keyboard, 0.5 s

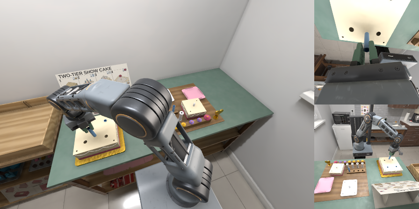R -319 488 291, 0 100 0, 79 0 62, 15. Base. Camera 683, 0 75 66, 100 0 0

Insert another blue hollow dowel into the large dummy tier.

> a46 f11 s20 q3 x5
